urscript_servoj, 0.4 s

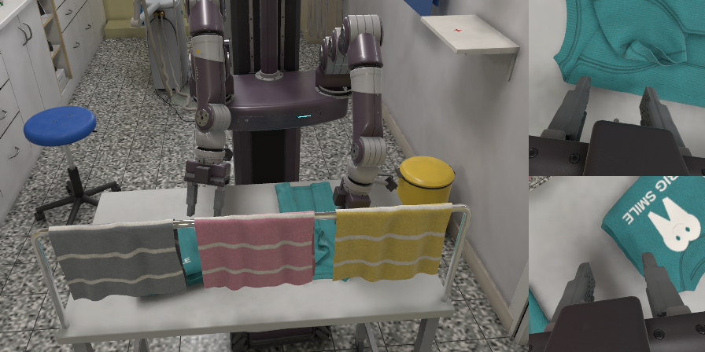R joints 2 11 43 95 -48 13 65, 496 -240 954, 38 -18 -91, -38 -93 2, 54. L joints -7 61 -12 93 16 38 -99, 529 93 888, -1 -17 -99, -100 5 0, 56. Torso joints 724. Base. Camera 1435 -225 1696, -82 11 -57, 14 99 -1
servoj([0.0327, 0.1872, 0.7441, 1.6564, -0.8345, 0.2233, 1.1395]) # right
rq_move(109) # right
servoj([-0.1221, 1.0578, -0.2029, 1.6305, 0.2782, 0.6656, -1.7220]) # left
rq_move(103) # left
set_torso([0.724])
set_base([0.000, 0.000, 0.0000])

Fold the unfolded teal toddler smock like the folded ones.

servoj([-0.0079, 0.3336, 0.5221, 1.7693, -0.7029, 0.1495, 0.8223]) # right
servoj([-0.1210, 1.0883, -0.2084, 1.5835, 0.2703, 0.6866, -1.7130]) # left
rq_move(111) # left
